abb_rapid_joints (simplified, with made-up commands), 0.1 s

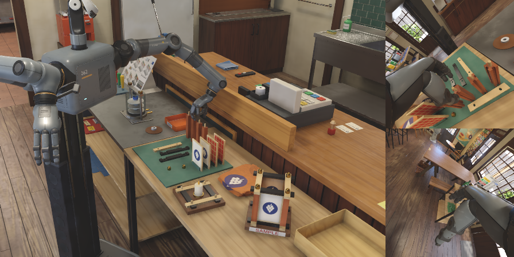R joints 74 133 -68 114 -94 72 -124, 417 -502 554, 0 -1 -100, 64 -77 0, 96, tips 17 -13 122, 29 106 123, 6 107 125, -18 107 121. L joints 52 87 -102 62 144 -82 -159, 296 611 198, 0 0 -100, 53 85 0, 47, tips 17 -15 124, 26 -78 124, 6 -78 125, -13 -40 66. Torso joints 889. Base. Camera 1273 -1203 1149, -44 78 -45, 87 50 2
T_ROB_R: MoveAbsJ [73.9,132.8,-67.8,114.3,-93.6,71.5,-124.1], v10, fine, tool0;
T_ROB_R: g_MoveTo 96.0;
T_ROB_R: Set_thumb [16.9,-12.7,121.9];
T_ROB_R: Set_index [29.1,106.0,123.5];
T_ROB_R: Set_middle [5.6,107.0,124.6];
T_ROB_R: Set_ring [-18.0,106.8,121.1];
T_ROB_L: MoveAbsJ [52.5,87.2,-102.4,61.6,143.8,-82.4,-158.8], v10, fine, tool0;
T_ROB_L: g_MoveTo 46.8;
T_ROB_L: Set_thumb [17.0,-14.9,123.8];
T_ROB_L: Set_index [26.4,-78.1,124.4];
T_ROB_L: Set_middle [5.6,-78.3,124.8];
T_ROB_L: Set_ring [-13.1,-40.3,66.4];
Set_torso [888.7];
Set_base [0.0,0.0,0.0];

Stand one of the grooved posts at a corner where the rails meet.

T_ROB_L: MoveAbsJ [52.3,86.7,-102.3,61.1,143.6,-82.5,-159.2], v20, fine, tool0;
T_ROB_L: g_MoveTo 42.3;
T_ROB_L: Set_thumb [17.0,-18.9,123.8];
T_ROB_L: Set_index [26.4,-75.0,124.4];
T_ROB_L: Set_middle [5.6,-74.3,124.8];
T_ROB_L: Set_ring [-13.3,-39.8,66.3];
